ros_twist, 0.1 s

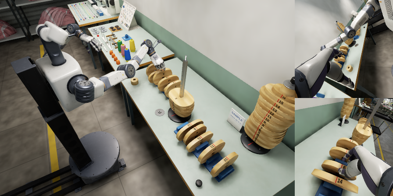R 739 -127 175, 35 -8 -93, -23 -97 0, 15, tips 15 26 125, 15 68 126, 6 43 74, -10 40 66, -22 39 59. L 355 251 334, 12 -32 -94, -32 88 -34, 96, tips 15 12 123, 21 -106 124, 4 -106 125, -13 -107 122, -28 -104 102. Base. Camera -110 -998 998, 44 58 -69, 76 -65 -6

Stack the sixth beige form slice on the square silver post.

right_twist: {linear: {x: -0.003, y: 0.008, z: -0.040}, angular: {x: -0.10, y: 0.06, z: 0.00}}
right_gripper: {position: 0.015}
right_thumb: {thumb_x: 0.000, thumb_y: 0.000, thumb_z: 0.000}
right_index: {index_x: 0.000, index_y: 0.000, index_z: 0.000}
right_middle: {middle_x: 0.000, middle_y: 0.000, middle_z: 0.000}
right_ring: {ring_x: 0.000, ring_y: 0.000, ring_z: 0.000}
right_little: {little_x: 0.000, little_y: 0.000, little_z: 0.000}
left_twist: {linear: {x: 0.000, y: 0.000, z: 0.000}, angular: {x: 0.00, y: 0.00, z: 0.00}}
left_gripper: {position: 0.096}
left_thumb: {thumb_x: 0.000, thumb_y: 0.000, thumb_z: 0.000}
left_index: {index_x: 0.000, index_y: 0.000, index_z: 0.000}
left_middle: {middle_x: 0.000, middle_y: 0.000, middle_z: 0.000}
left_ring: {ring_x: 0.000, ring_y: 0.000, ring_z: 0.000}
left_little: {little_x: 0.000, little_y: 0.000, little_z: 0.000}
cmd_vel: {linear: {x: 0.000, y: 0.000}, angular: {z: 0.00}}
